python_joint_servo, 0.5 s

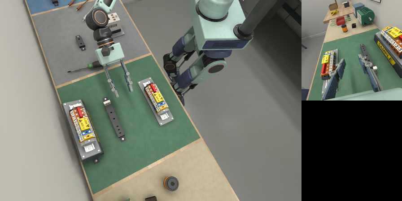R joints 34 91 77 98 -44 49 109, 448 323 120, -28 72 -63, 93 37 1, 50. Torso joints 413. Base. Camera 422 662 803, -12 -38 -92, -99 9 9
arm.servo_j([0.588, 1.583, 1.343, 1.705, -0.762, 0.853, 1.898])
arm.gripper.move(0.050)
torso.move(0.413)
base.move(0.000, 0.000, 0.000)

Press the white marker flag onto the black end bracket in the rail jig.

arm.servo_j([0.453, 1.680, 1.369, 1.311, -0.730, 1.033, 1.718])
torso.move(0.414)
